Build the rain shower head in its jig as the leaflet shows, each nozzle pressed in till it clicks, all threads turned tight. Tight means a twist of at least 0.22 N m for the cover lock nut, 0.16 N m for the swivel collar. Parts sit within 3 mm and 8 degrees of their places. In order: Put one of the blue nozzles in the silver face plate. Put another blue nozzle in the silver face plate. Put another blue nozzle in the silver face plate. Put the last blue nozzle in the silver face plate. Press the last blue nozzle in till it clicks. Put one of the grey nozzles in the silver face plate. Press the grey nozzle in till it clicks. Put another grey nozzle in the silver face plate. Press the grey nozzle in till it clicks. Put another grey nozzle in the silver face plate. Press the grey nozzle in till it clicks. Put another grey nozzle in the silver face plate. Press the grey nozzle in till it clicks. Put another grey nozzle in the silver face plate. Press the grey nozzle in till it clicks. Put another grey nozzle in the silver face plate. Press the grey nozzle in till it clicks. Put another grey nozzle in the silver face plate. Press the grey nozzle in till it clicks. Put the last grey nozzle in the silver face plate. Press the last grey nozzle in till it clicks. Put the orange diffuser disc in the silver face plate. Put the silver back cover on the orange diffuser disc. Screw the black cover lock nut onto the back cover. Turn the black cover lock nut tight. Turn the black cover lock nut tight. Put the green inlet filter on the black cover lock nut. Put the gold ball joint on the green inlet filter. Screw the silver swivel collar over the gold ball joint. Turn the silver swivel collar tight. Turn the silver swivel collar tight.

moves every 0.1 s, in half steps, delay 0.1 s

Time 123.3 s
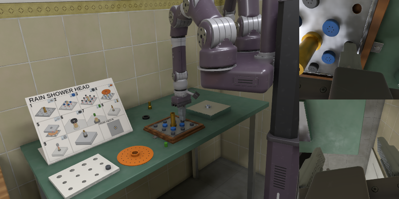C518 R619554615500600500561500579094e615449564 L531620529500600500579500562009e534495516

L497426495
L489406482
L477400469
L457412452
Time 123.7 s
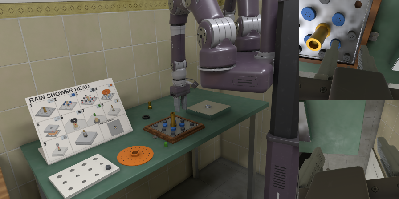C518 R619554615500600500561500579094e615449564 L528603526499600500579500562036e534478509

L442432436
L430460422498500499500
L424482414
L421500412
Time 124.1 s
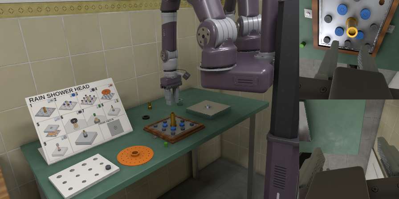C518 R619553615500600500561500579094e615449564 L515594511500600500579500561036e524469497

L421508412
L421514412
L422518413
L421522414
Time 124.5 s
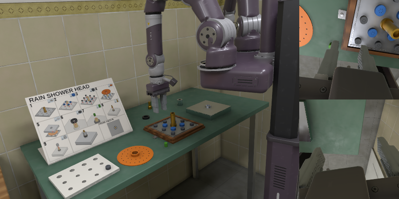C518 R619554615500600500561500579094e615449564 L498596494500600500579500561036e509471485

Re500498500 L421524414e440526429
L421524414
L422524413
L421524412
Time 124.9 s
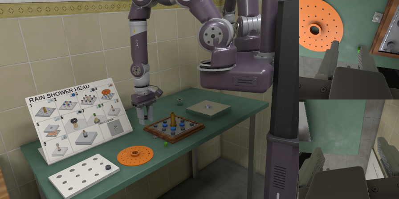C518 R619553615500600500561500579094e615449564 L482602477500600500579500561036e497477471

L422526413
L421526414
L419526413
L422526413
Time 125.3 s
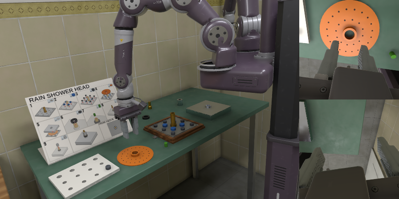C518 R619553615500600500561500579094e615449564 L466607459501600500579500561036e488484457

L424528414502500501500
L428532421
L436536430499500502500
L454540449
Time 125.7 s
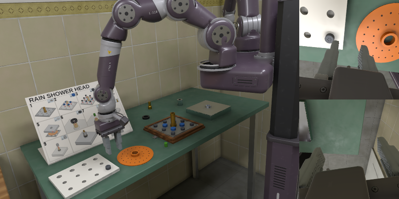C518 R619553615500600500561500579094e615449564 L451614444501600501579499561036e482495445

L471538466
L489524482
L497508492
L501500498
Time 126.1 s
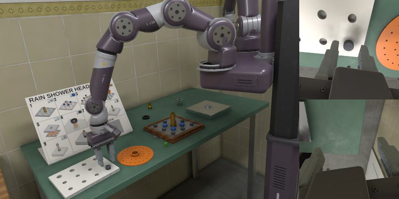C518 R619553615500600500561500579094e615449564 L447620439501600500579499561036e480501443

hold
hold
hold
L503516497
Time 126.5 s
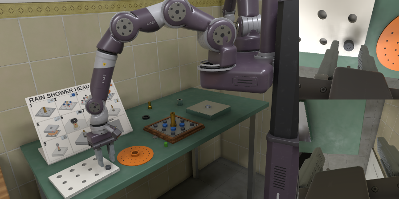C518 R619553615500600500561500579094e615449564 L447620439500600500579500561036e480501443

L505532494
L505526494
L503508497
hold
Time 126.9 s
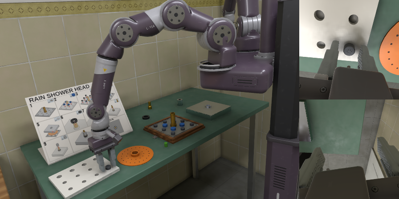C518 R619553615500600500561500579094e615449564 L448624439500600500579500561036e480505442

L503498500500500500464
hold
hold
hold
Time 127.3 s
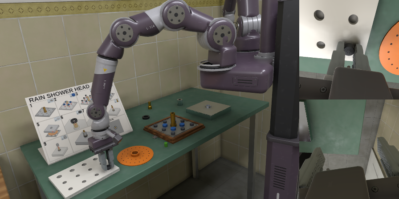C518 R619553615500600500561500579094e615449564 L448624439500600500579500561018e480505442

L501496498
L501486498
L503474503
L518468522
L537470546
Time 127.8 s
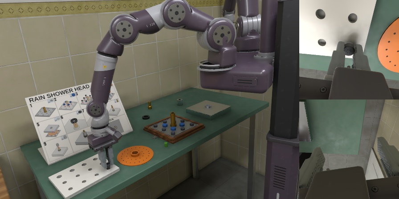C518 R619553615500600500561500579094e615449564 L449620440500600500579500561018e481501443

L553476570
L562482584
L567488591
L568490589
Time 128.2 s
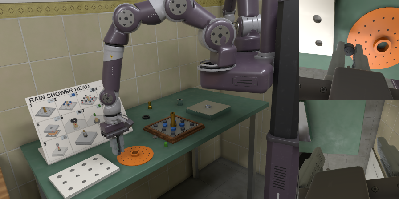C518 R619553615500600500561500579094e615449564 L460617457500600499579501562018e484493455

L570492591
L568492589
L567490591
L567490591
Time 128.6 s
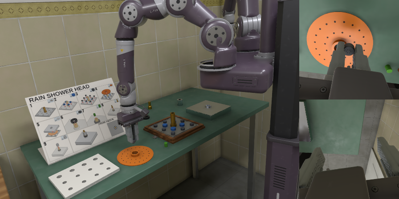C518 R619553615500600500561500579094e615449564 L474615476500600500579500561018e489490471

L567492591500500500500
L567492591
L565492589
L565492589
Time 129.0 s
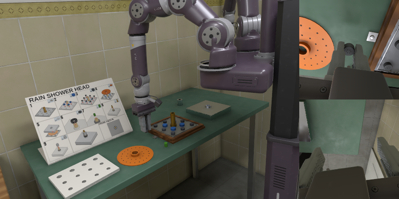C518 R619554615500600500561500579094e615449564 L489613497500600500579501561018e499488487

L567492591
L567492591
L567492591
L567492591
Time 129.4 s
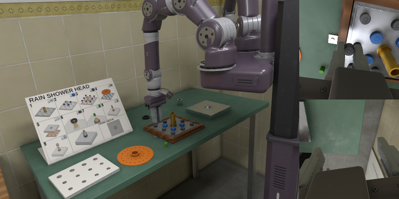C518 R619554615500600500561500579094e615449564 L501612514499600499579501561018e511487502

L567492591
L564494591
L561500585
L555508577
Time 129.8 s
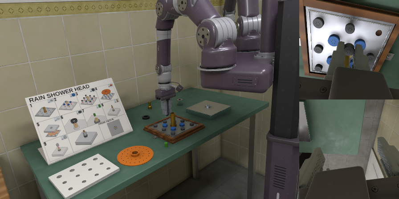C518 R619554615500600500561500579094e615448564 L514611532499600499579501561018e524488512

L543520557
L528528538
L514522518
hold
